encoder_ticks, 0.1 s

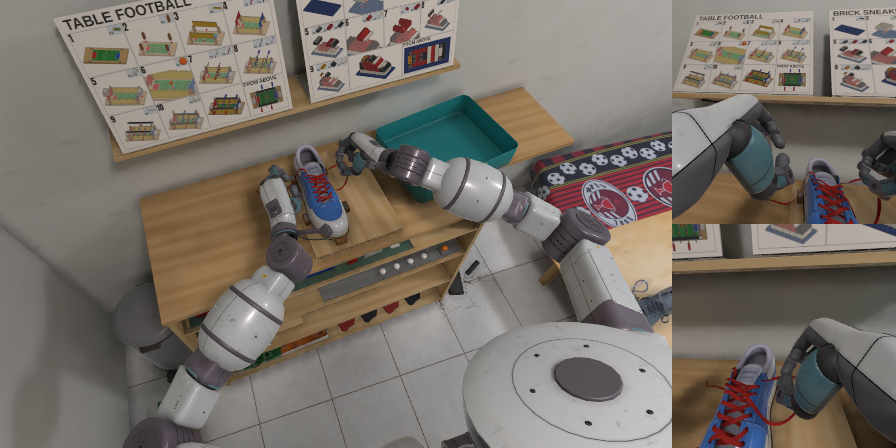R joints 95 36 -59 98 34 -54 80, 918 -34 901, 29 54 -79, 96 -20 22, 0, tips 24 49 134, 28 65 136, 9 56 79. L joints 84 49 -54 117 -6 -53 104, 857 130 965, 70 -44 -55, -71 -36 -61, 1, tips 24 -42 133, 27 -74 135, 8 -54 93. Torso joints 315. Base. Camera 176 271 1826, 51 -20 -84, -37 -93 0
3133,2461,1374,3163,2438,1435,2961,0,24,49,134,28,65,136,9,56,79,2999,2602,1429,3384,1984,1450,3230,1,24,-42,133,27,-74,135,8,-54,93,315,0,0,2048

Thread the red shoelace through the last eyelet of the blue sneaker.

3133,2456,1374,3162,2434,1433,2963,0,25,60,128,30,55,130,9,56,79,2999,2602,1429,3384,1984,1450,3230,1,24,-42,133,27,-75,135,8,-54,93,315,0,0,2048
